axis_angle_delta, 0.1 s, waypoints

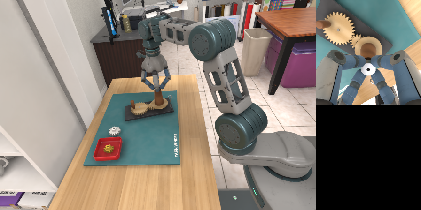R 501 -333 143, 0 0 -100, -100 -6 0, 21, tips 0 -20 155, 20 0 157, 0 20 157, -20 0 156. Base. Camera 414 386 607, 10 -78 -62, -99 -5 -10

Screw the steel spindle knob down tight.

position: 0.0 0.0 0.2; rotation: -0.03 -0.01 -1.00 17.0; gripper: 0.6; thumb: 0.0 0.2 -0.1; index: -0.5 0.0 -0.2; middle: 0.0 -0.5 -0.2; ring: 0.5 0.0 -0.2
base: 0.0 0.0 0.0
